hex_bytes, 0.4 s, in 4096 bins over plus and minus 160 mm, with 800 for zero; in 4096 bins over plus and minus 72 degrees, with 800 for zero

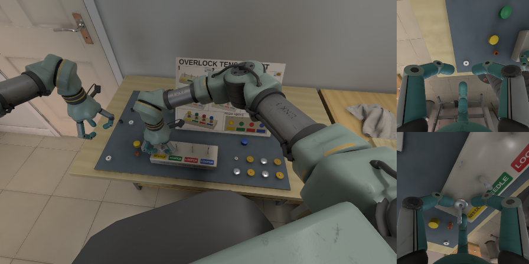R -142 617 400, 0 100 1, -10 1 -99, 36, tips 0 -27 131, 22 12 133, -22 13 132. L -360 521 421, 0 100 0, 95 0 32, 36, tips 0 26 133, 23 -13 133, -22 -13 133. Base. Head -18 51. Camera 661, 0 78 62, 100 0 0

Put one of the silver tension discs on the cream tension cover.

81A7FD64E800800800BB480081E803800800800800800800800800800800800800BF2800800800800800800800800800800800800800800
